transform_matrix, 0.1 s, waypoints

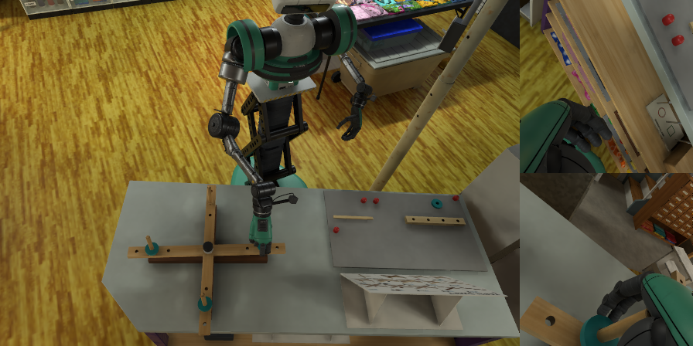R 613 -366 966, -1 1 -100, 92 -40 -2, 42, tips 14 16 124, 23 73 125, 6 73 125, -10 43 56, -22 41 51. L 238 217 946, 12 -90 -41, -59 -40 70, 52, tips 15 -13 124, 21 -80 125, 4 -81 125, -12 -80 121, -27 -83 110. Base. Camera 1029 -666 2077, -51 30 -80, 41 91 8
right matrix: 0.398 0.917 -0.014 0.613 0.917 -0.398 0.013 -0.366 0.007 -0.018 -1.000 0.966; gripper: 0.042; thumb: 0.014 0.016 0.124; index: 0.023 0.073 0.125; middle: 0.006 0.073 0.125; ring: -0.010 0.043 0.056; little: -0.022 0.041 0.051
left matrix: 0.801 -0.587 0.120 0.238 -0.157 -0.399 -0.904 0.217 0.578 0.705 -0.411 0.946; gripper: 0.052; thumb: 0.015 -0.013 0.124; index: 0.021 -0.080 0.125; middle: 0.004 -0.081 0.125; ring: -0.012 -0.080 0.121; little: -0.027 -0.083 0.110
base: 0.000 0.000 0.000

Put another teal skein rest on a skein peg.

right matrix: 0.399 0.917 0.000 0.613 0.917 -0.399 0.011 -0.366 0.010 -0.005 -1.000 0.985; gripper: 0.050; thumb: 0.015 0.011 0.124; index: 0.023 0.080 0.125; middle: 0.006 0.080 0.125; ring: -0.010 0.042 0.056; little: -0.021 0.041 0.052
left middle: 0.004 -0.082 0.125; ring: -0.012 -0.080 0.122; little: -0.027 -0.082 0.109
